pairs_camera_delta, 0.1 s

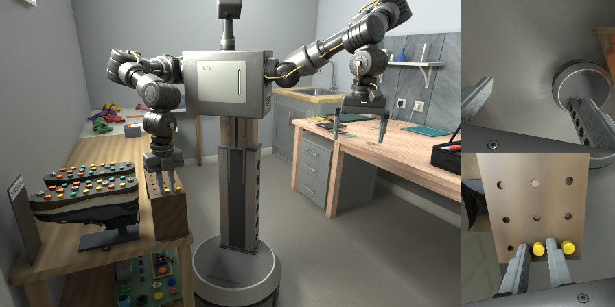R -200 110 869, 1 94 34, 86 -18 47, 22. L 376 -49 825, 1 94 34, -95 -10 31, 110. Base. Camera 569, -1 -94 -34

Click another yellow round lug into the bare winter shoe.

R: position x=+0 y=-1 z=-1 grip=-22 | L: position x=+0 y=+0 z=+0 | base forward=+0 left=+0 turn_left=+0.0
